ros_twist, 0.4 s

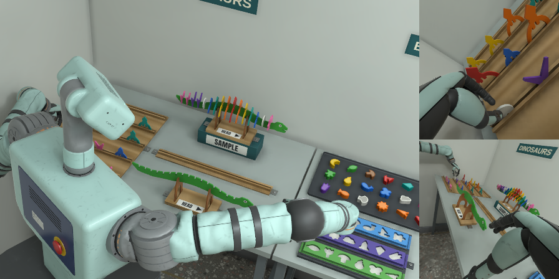R 499 -235 172, -32 32 -89, 41 89 17, 81, tips 13 -10 103, 18 89 104, 3 90 105. L 292 652 53, 0 0 -100, -90 -43 0, 5, tips 13 -27 104, 13 -52 105, 5 -36 62. Base. Camera -416 -812 1354, 54 53 -65, 74 -67 7

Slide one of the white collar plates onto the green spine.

right_twist: {linear: {x: 0.000, y: 0.000, z: 0.000}, angular: {x: 0.00, y: 0.00, z: 0.00}}
right_gripper: {position: 0.081}
right_thumb: {thumb_x: 0.000, thumb_y: 0.000, thumb_z: 0.000}
right_index: {index_x: 0.000, index_y: 0.000, index_z: 0.000}
right_middle: {middle_x: 0.000, middle_y: 0.000, middle_z: 0.000}
left_twist: {linear: {x: 0.001, y: 0.000, z: -0.029}, angular: {x: 0.00, y: 0.00, z: 0.00}}
left_gripper: {position: 0.001}
left_thumb: {thumb_x: 0.000, thumb_y: -0.003, thumb_z: 0.001}
left_index: {index_x: 0.001, index_y: 0.001, index_z: 0.001}
left_middle: {middle_x: 0.000, middle_y: 0.000, middle_z: 0.000}
cmd_vel: {linear: {x: 0.000, y: 0.000}, angular: {z: 0.000}}
